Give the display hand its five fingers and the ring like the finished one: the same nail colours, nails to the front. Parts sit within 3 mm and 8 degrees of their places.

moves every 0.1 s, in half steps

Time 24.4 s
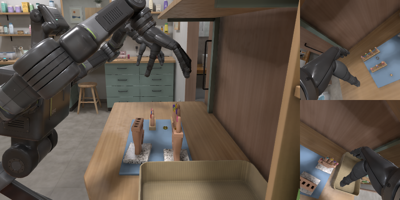C518 R513535423501600499600499495096t515488623i521606624m504606625r487607622l472604602e448524358 L500543531501600501400501503096t515512623i521394624m504394625r487393622l472396602e441532585

R498502496 L498500496
hold
Li501500500r500511501l500502501
Li502500500m501500500r500542494l502524507
Lm502500500r502564467l506554496
Li502500500r503553448l507562468
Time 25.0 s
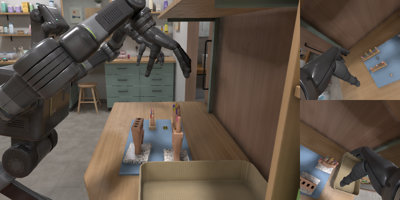C518 R513535423501600499600499495096t515488623i521606624m504606625r487607622l472604602e448524358 L500543531501600501400501503096t515512623i523395624m505394625r488435615l474421609e441532585

Lr502525453l504539454
Ll502513464
Lr500500492
Li500502501r500500497l501500494
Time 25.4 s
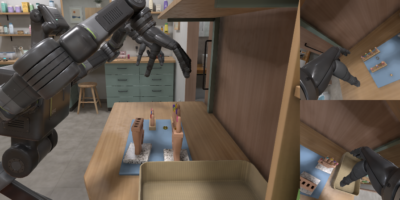C518 R513535423501600499600499495096t515488623i521606624m504606625r487607622l472604602e448524358 L500543531501600501400501503096t515512623i524395624m506394625r490460568l478461564e441532585

R497502490 L502504495t500494501i500509501m500506500
R498502481 L506510495t500489501i500514501m500512500
R497502462 L509516496t500489501i500512500m500512500
R496502442 L512518497t500488500i500510499m500512500l500500499
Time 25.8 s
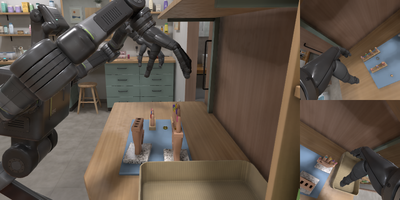C518 R512535419501600499600499495096t515488623i521606624m504606625r487607622l472604602e447525356 L501545531501600501400501503082t515503624i524408626m506404625r490460566l479461560e441533585

R496502424 L515524495500498500500t500487500i500511500m500512500
R496502415 L522532494500496500500t500487500i500512500m500512500
R495502411 L526540494t500487500i500513500m500512500
R495502411 L529544495500498500500t500488500i500512500m500512500
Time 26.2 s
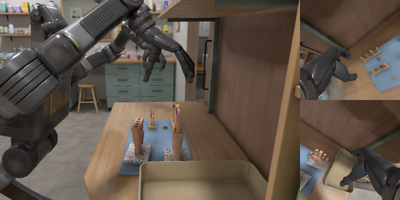C518 R512535403501600499600499495096t515488623i521606624m504606625r487607622l472604602e440529348 L505551531501600501400501501053t515488624i524422625m506418625r490460566l478461560e442535585

R495502416 L530544494500498500500t500490500i500511500m500512500
R495502422 L530546494500496500500t500491500i500505500m500511500
R496502437 L532548493t500496500i500504500m501505500
R498504454 L532548493498496501500t500497500m501503500
